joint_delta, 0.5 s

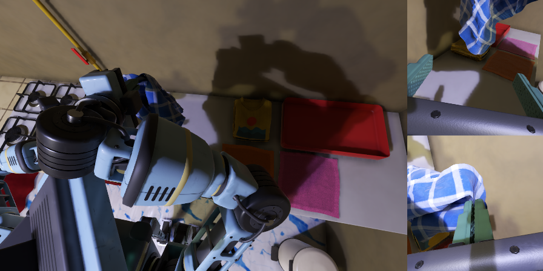R joints 154 31 -64 101 80 -100 -31, 493 -120 575, 81 14 -57, 57 10 82, 2. L joints 108 62 -78 136 59 -18 20, 455 63 293, 42 -89 -18, -90 -40 -15, 110. Torso joints 383. Base. Camera 280 -347 898, 33 16 -93, 16 -98 -11

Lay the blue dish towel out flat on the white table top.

R500500500500500500500501 L426478532479464523569500 B500500500
